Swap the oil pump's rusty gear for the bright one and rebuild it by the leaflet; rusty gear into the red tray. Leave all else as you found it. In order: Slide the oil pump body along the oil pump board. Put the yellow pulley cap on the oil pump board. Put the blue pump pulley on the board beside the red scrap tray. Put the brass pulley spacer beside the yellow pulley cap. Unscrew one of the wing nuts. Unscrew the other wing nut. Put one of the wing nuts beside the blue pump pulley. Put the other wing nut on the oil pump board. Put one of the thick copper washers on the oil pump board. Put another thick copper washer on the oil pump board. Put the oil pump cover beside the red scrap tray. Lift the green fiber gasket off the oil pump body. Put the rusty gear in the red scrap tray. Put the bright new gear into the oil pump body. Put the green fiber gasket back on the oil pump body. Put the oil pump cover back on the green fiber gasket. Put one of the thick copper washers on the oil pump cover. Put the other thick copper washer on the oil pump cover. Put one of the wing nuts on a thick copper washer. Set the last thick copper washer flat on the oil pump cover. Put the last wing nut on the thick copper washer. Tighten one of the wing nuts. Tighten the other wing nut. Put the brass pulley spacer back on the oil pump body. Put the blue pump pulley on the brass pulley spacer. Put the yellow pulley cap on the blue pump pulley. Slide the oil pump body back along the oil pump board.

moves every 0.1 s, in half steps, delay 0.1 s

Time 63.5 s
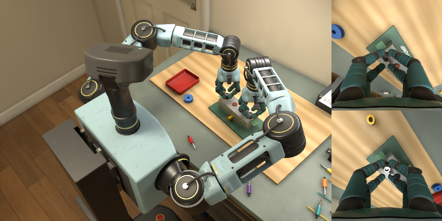C549 R556737447500600500400500496006t519489631i519511631m481511631r481489631e556673370 L537737474500600500600500504006t519511631i519489631m481489631r481510631e462672486

R499500498500358500500 L499498498500358500500i500500499
R499500498500358500500 L499500498500358500500
R499498498501358497500t500500501 L499498498500358500500
R499498498502358499500t500501500i500496499m500497499r500504499 L499498498500358500500e506482486
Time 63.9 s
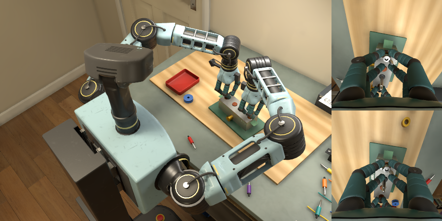C549 R556737447500600500436500423006t519489630i519511631m481511630r481489631e557675370 L537737474500600500564500577006t519511631i519489631m481489631r481511631e462670485

R498498496500358500500t500504498i500491496m500492497r500509496 L499498498500358500500
R498500496500358500500i500492497r500508497e502510504 L499498498500358500500r500501500
R499500498500358500500t500503499i500496498m500495498r500504498 L499498498500358500500
R497498499500368500500t500501500i500499500m500498500r500501500 L499496498500368500500i500500501
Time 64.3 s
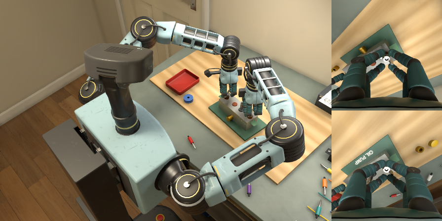C549 R556737446500600500514500401000t519491629i519505629m481507629r481494629e558677370 L537737474500600500486500599006t519511631i519489630m481489631r481511631e462667483

R497484499500420500500 L497484499500420500500
R499474498500486500500i500500501 L497472499500486500500r500499500
R499474498502556499500t499500500i500501500m500499500r500500499 L497474499500556500500
R497484499502604499500t500497501i500505501m500504501r500496501 L497484499500604500500
